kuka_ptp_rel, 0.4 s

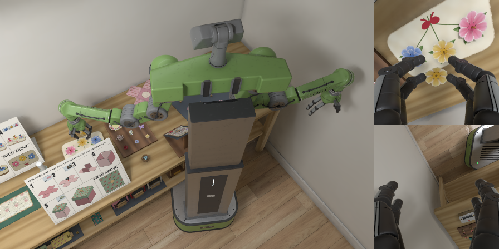R joints 90 -17 94 41 106 164 -74, 79 -608 253, 0 0 -100, 0 100 0, 126, tips 18 -74 147, 18 74 147, -18 74 147, -18 -74 147. L joints 79 17 28 59 132 132 -45, 173 683 86, 0 -1 -100, 14 99 -1, 37, tips 18 26 146, 18 -27 146, -18 -27 146, -18 26 147. Torso joints 770. Base. Camera -792 218 1602, 54 -7 -84, -12 -99 0

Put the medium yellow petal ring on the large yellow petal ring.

R: PTP_REL {A1 -0.01, A2 0.04, A3 -0.05, A4 0.00, A5 0.01, A6 -0.01, A7 0.02}
L: PTP_REL {A1 1.89, A2 3.79, A3 -3.42, A4 -3.30, A5 2.92, A6 -4.75, A7 0.66}
L: GRIP(37.3)
